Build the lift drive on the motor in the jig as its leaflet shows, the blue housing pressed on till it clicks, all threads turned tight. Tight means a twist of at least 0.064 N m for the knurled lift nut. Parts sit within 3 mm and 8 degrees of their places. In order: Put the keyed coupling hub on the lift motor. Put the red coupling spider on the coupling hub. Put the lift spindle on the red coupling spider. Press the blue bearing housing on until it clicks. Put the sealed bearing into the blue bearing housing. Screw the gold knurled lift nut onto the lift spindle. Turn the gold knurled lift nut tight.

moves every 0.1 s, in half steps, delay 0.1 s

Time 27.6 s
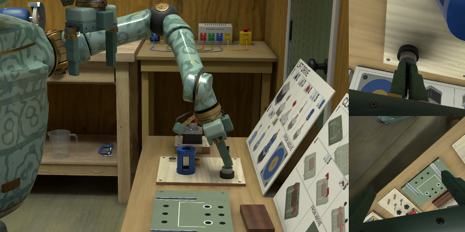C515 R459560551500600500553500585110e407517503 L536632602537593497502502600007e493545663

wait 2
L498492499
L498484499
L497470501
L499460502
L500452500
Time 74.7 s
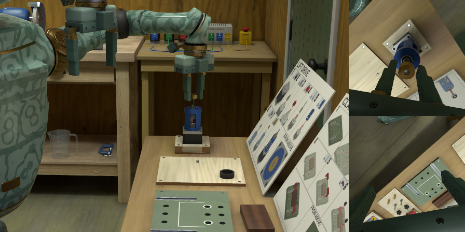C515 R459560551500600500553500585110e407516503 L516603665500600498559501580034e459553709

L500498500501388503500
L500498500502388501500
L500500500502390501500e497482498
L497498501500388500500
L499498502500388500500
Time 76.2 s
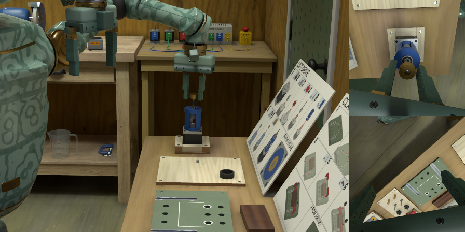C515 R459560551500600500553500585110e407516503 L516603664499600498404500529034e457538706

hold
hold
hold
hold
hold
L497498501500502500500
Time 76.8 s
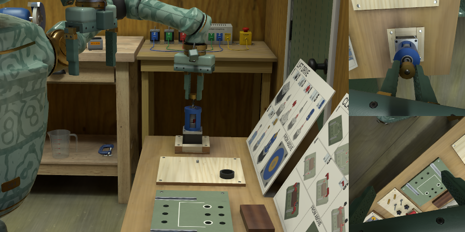C515 R459560551500600500553500585110e407516503 L516603664499600498405500530024e457539706

L498498499500522500500
L498500499498546499500
L498500499498576499500e502534511
L498500499498598499500
L498500499498608499500
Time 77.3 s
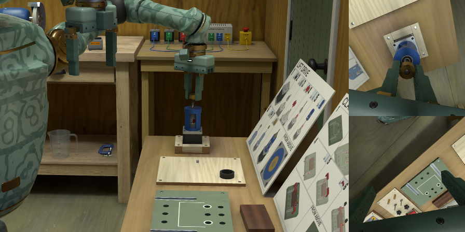C515 R459560551500600500553500585110e407516503 L516603665499600498431501572024e457544708

L498500499498610499500e504536508
L498500499498610499500
L498500499498612499500
L498500499498610499500
L498500499498612499500
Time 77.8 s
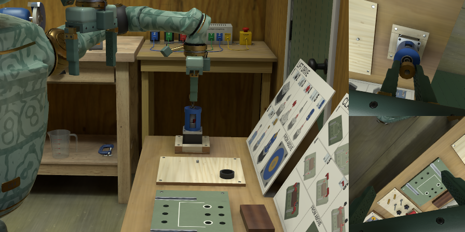C515 R459560551500600500553500585110e406516503 L516603665499600498532502595024e458551709

L498500499498612499500e503522502
L498500499498610499500
L498500499498610499500
L498500499499610497500
L498500499499612497500
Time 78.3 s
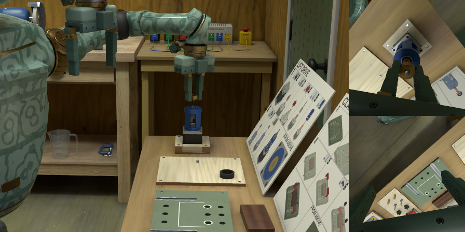C515 R459560551500600500553500585110e407516503 L516604665499600498594501534024e459555710

L498500499498612499500
L500500500498610499500
L500500500498610499500
L500500500499612497500e502514501
L498500499499612497500
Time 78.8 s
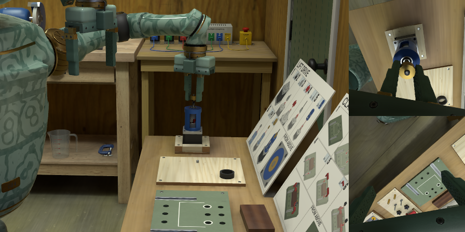C515 R459560551500600500553500585110e406516503 L516604665499600498573499432024e459557710

L498500499498610499500
L500500500498612499500
L500500500498610499500
L500500500499612497500
L500500500499610497500
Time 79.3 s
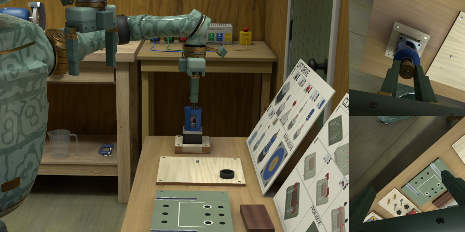C515 R459560551500600500553500585110e407516503 L516604665499600499482498402024e460559710

L500500500498610499500
L501500498498610499500
L499500497498608499500
L499500497498588499500
L501500498498564499500
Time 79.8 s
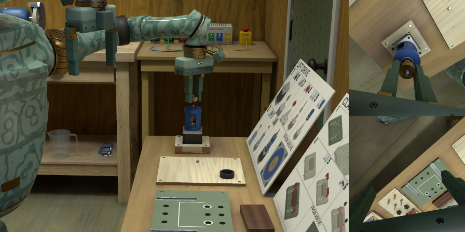C515 R459560551500600500553500585110e407516503 L516605665499600499412499452024e460559710

L500500500498536499500
hold
hold
hold
L499498497500500500510
hold
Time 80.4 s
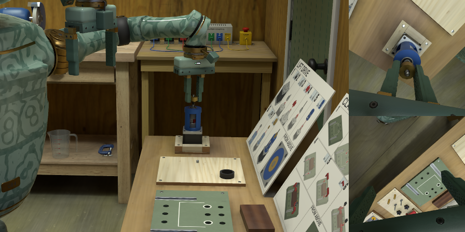C515 R459560551500600500553500585110e407516503 L516605665499600499407499462024e460559710

hold
hold
L499500502500486500500e499506502
L499500502500466500500
L500498500500438500500
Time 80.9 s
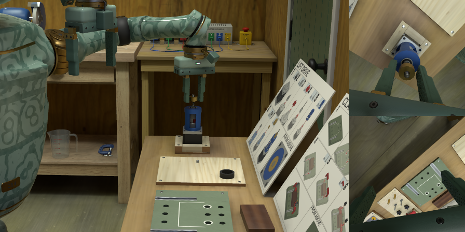C515 R459560551500600500553500585110e407516503 L516605665499600498412499452034e460560710

L498498499500412500500
L498500499502394501500
L499500502502390501500
L500498500502388501500
L500498500500388500500
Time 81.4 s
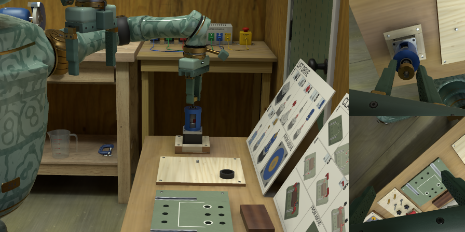C515 R459560551500600500553500585110e407516503 L516605665499600498473498404034e460559710

L498498499500388500500e500500500
L497500501502388501500
L498500499501388503500
L499500502501388503500
L499498502502390501500
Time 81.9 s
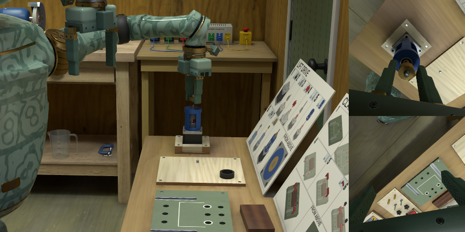C515 R459560551500600500553500585110e407516503 L516605664499600498575499433034e459557710

L500498500502390501500
L498498499502388501500e500498500
L498498499502388501500
L500500500502388501500
L499500502502388501500
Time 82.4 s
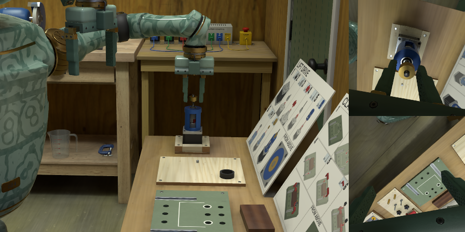C515 R459560551500600500553500585110e407516503 L516605664499600498599501517034e459556710

L499498502500388500500
L497498501500388500500
L498498499501388503500e497492501
L500500500501388503500
L500500500502388501500
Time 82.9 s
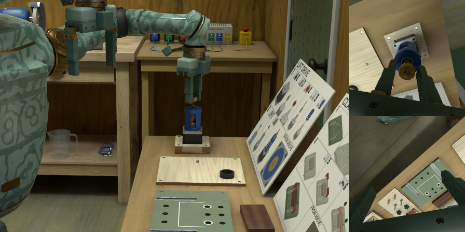C515 R459560551500600500553500585110e407516503 L516605664499600498538502592034e459553709

L499498502502388501500
L497498501500388500500e497482498
L499498502500388500500
L500498500500400500500
L500500500501420503500
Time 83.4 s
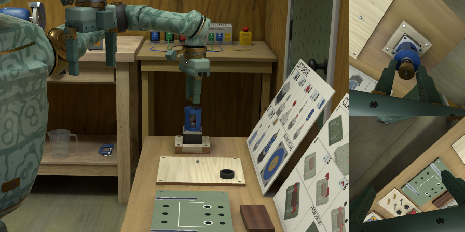C515 R459560551500600500553500585110e407516503 L516605665500600498436501577034e458547708

L498498499500450500500
L497498501500478500500
L499498502
hold
L500500500500502500466
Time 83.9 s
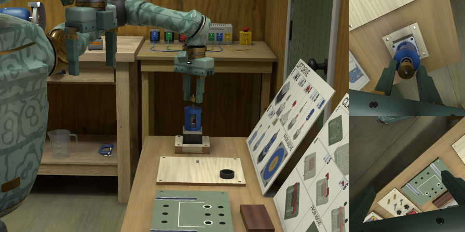C515 R459560551500600500553500585110e407516503 L516605665499600498420500561034e457544708

hold
L498498499500500500500
hold
L498500499500512500500
L498500499498534499500
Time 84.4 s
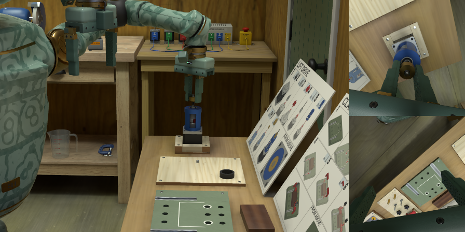C515 R459560551500600500553500585110e407516503 L516605664499600498421500561024e458545708

L498500499498562499500e500524507
L498500499498588499500
L498500499498604499500
L498500499498610499500
L498500499498610499500
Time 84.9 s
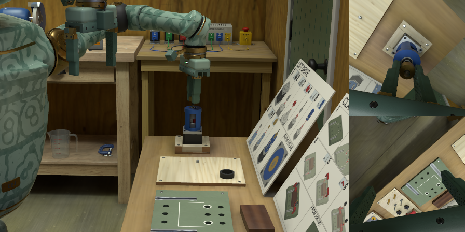C515 R459560551500600500553500585110e407516503 L516605665500600498479502598024e458550709

L498500499498612499500e502524504
L498500499498612499500
L498500499498612499500
L498502499498612499500
L498500499498610499500
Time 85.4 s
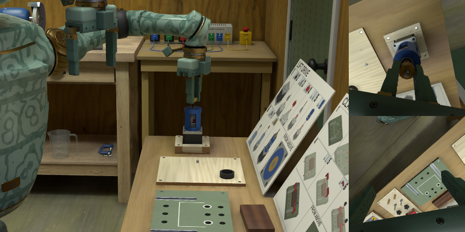C515 R459560551500600500553500585110e407516503 L516605665499600498578502563024e459554710

L498500499498612499500
L498500499498612499500
L498500499498610499500e502514501
L498500499498610499500
L500500500498612499500
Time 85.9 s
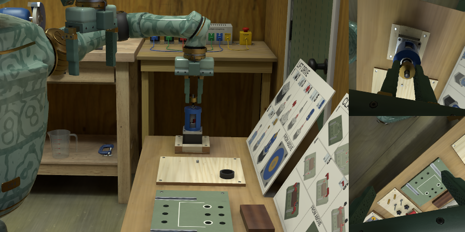C515 R459560551500600500553500585110e407516503 L516606664499600498595500469024e459557710

L500500500498612499500
L500500500499610497500
L500500500499612497500
L500500500498612499500
L500500500498612499500
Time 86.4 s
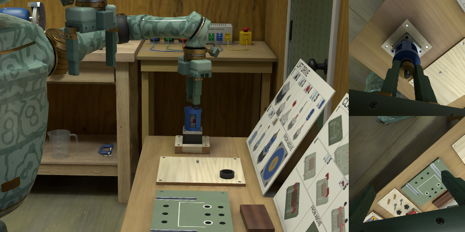C515 R459560551500600500553500585110e407516503 L516606665499600499534499406024e459558710

L500500500498610499500
L498500499498610499500e503510499
L499500497497612498500
L499500497497612498500
L500500500498598499500
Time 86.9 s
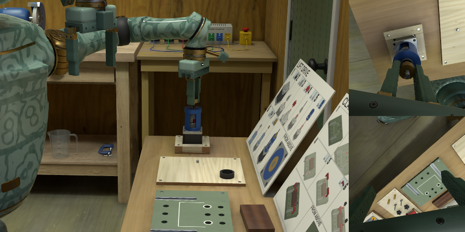C515 R459560551500600500553500585110e407516503 L516606665499600498432498427024e459560710

L500500500498578499500
L499500497498550499500
hold
L498500499500506500500
hold
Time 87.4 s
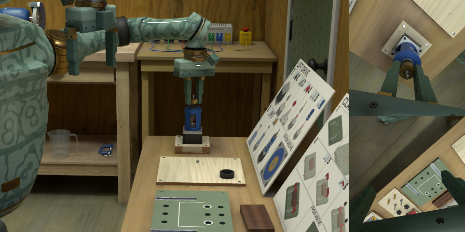C515 R459560551500600500553500585110e407516503 L516606665499600498408499460024e460560710

hold
L498500499500500500510
hold
hold
L500498500
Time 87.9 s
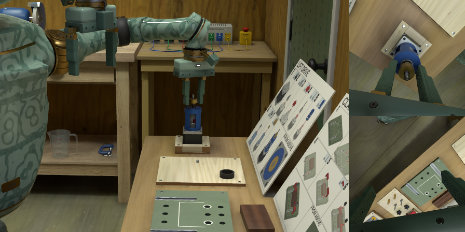C515 R459560551500600500553500585110e406516503 L516607664499600498408499460034e460560710

L500498500500488500500
L500498500500466500500
L500500500500438500500
L499500502500412500500
L499498502502394501500
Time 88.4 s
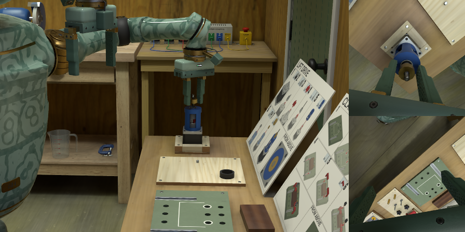C515 R459560551500600500553500585110e407516503 L516607664499600498432498427034e459559710

L498498499502388501500e499502502
L498498499502388501500
L500498500502388501500
L499500502502388501500
L500500500502386501500
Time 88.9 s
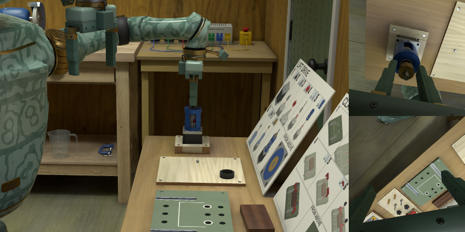C515 R459560551500600500553500585110e407516503 L516606664499600498516499401034e459558710

L498498499502390501500
L498498499500388500500
L499500502500388500500
L499500502502388501500e500500500
L499498502501388503500
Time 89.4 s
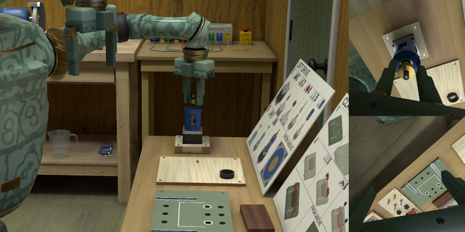C515 R459560551500600500553500585110e407516503 L516607665500600498595500469034e459557710

L498498499501388503500
L497500501502386501500
L498500499502388501500
L500498500502388501500
L500498500502388501500e501494498
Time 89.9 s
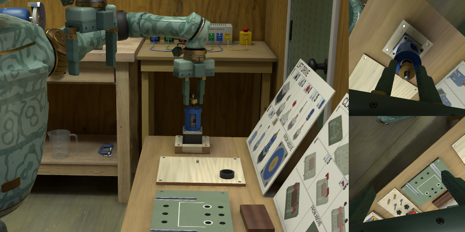C515 R459560551500600500553500585110e407516503 L516606664499600498583501556034e459554709

L499498502502388501500
L497500501500388500500
L499498502500388500500e496484499
L500498500500388500500
L500500500501388503500
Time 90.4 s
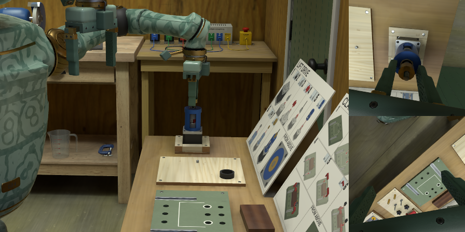C515 R459560551500600500553500585110e407516503 L516606665500600498496502600034e458551709

L498500499501388503500e501482496
L498498499500400500500
L499498502500422500500
L499498502500450500500
L500498500500478500500
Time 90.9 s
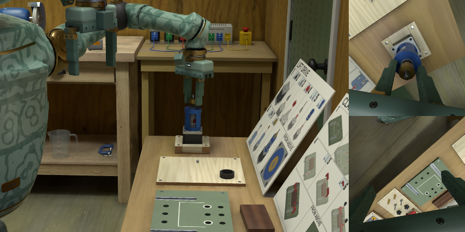C515 R459560551500600500553500585110e407516503 L516606665499600498423501563034e458546708

hold
hold
L497500501500500500467
hold
hold
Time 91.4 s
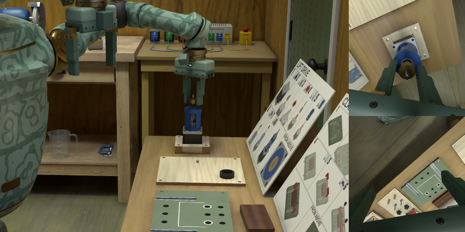C515 R459560551500600500553500585110e407516503 L516606664499600498419501559023e458545708

hold
L500500500500512500500e503514502
L500500500500534500500
L500500500500562500500
L498500499498588499500
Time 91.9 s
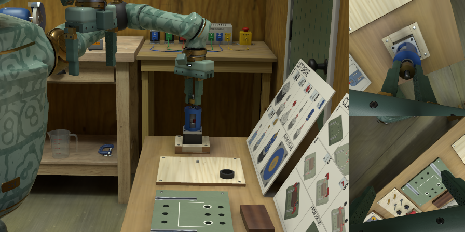C515 R459560551500600500553500585110e407516503 L516606665499600498435501576023e458548709

L498500499498606499500
L498500499498612499500e502524504
L498500499498610499500
L498500499498612499500
L498500499498612499500
